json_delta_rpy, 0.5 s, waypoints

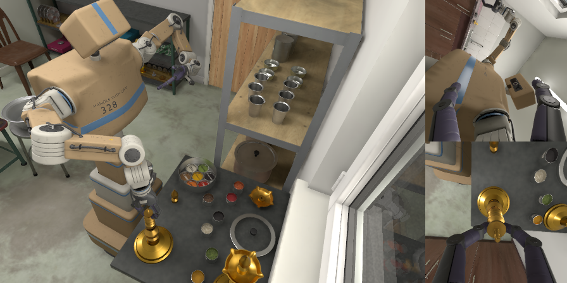R 466 -319 243, 5 1 -100, 99 14 5, 17, tips 0 -17 146, 0 16 146. L 181 235 407, -7 -97 21, 51 15 85, 126, tips 0 75 146, 0 -74 147. Base. Camera 837 -690 1119, -28 65 -70, 89 45 7

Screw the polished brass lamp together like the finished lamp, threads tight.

{"right": {"position": {"x": -1.0, "y": 0.3, "z": -1.2}, "rotation": {"roll": 0.0, "pitch": 0.3, "yaw": -18.9}, "grip": 0.02, "thumb": {"thumb_x": 0.0, "thumb_y": 7.2, "thumb_z": -2.6}, "index": {"index_x": 0.0, "index_y": -13.8, "index_z": -5.0}}, "left": {"position": {"x": 0.3, "y": 0.5, "z": -0.1}}, "base": {"forward": 0.1, "left": 0.1, "turn_left": 0.0}}
